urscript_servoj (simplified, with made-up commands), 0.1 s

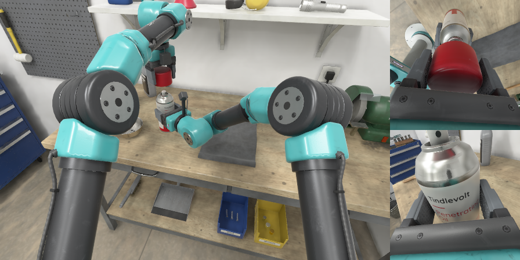R joints -15 49 92 146 43 5, 740 122 167, 77 64 -1, 64 -77 0, 69. L joints -21 48 43 -18 95 60, 742 126 307, 0 -1 -100, 64 -77 1, 69. Camera 56 1 613, 78 1 -62, 1 -100 0
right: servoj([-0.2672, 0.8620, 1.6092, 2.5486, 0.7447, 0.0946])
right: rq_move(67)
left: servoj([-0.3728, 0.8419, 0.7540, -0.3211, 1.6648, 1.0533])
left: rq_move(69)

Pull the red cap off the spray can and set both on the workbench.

right: servoj([-0.2589, 0.8678, 1.5856, 2.5266, 0.7346, 0.1156])
right: rq_move(93)
left: servoj([-0.3727, 0.8415, 0.7551, -0.3212, 1.6641, 1.0534])
left: rq_move(95)
